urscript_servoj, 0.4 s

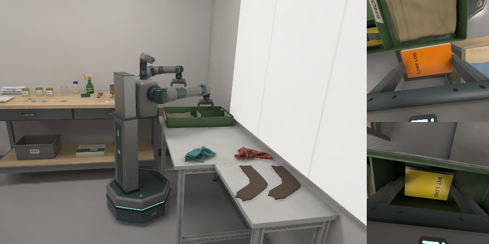R joints 92 0 -108 47 103 -79 -19, 759 4 806, 0 0 -100, 90 -43 0, 128. L joints 105 42 -89 110 104 -97 -46, 552 204 997, 0 0 -100, -90 43 0, 124. Torso joints 605. Base. Camera -902 -1870 1536, 57 76 -31, 81 -58 4
servoj([1.6093, 0.0054, -1.8764, 0.8263, 1.8053, -1.3729, -0.3368]) # right
rq_move(0) # right
servoj([1.8366, 0.7347, -1.5467, 1.9233, 1.8217, -1.6907, -0.8057]) # left
rq_move(7) # left
set_torso([0.605])
set_base([0.000, 0.000, 0.0000])

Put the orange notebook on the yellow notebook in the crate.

servoj([1.6478, 0.0143, -1.8527, 0.8421, 1.8140, -1.4138, -0.3308]) # right
rq_move(32) # left
set_base([0.000, 0.000, 0.0003])
